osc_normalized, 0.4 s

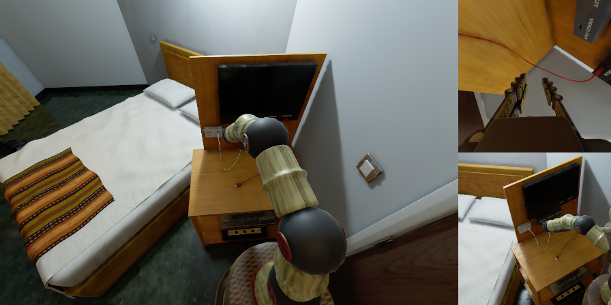R 635 -231 991, -1 -77 -64, 65 -49 58, 37. Base. Camera 54 168 1741, 63 -19 -75, -29 -96 0

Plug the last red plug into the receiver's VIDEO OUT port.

[-0.101, 0.337, -0.200, 0.517, 0.329, 0.396, 0.44, 0.000, 0.000, 0.000]
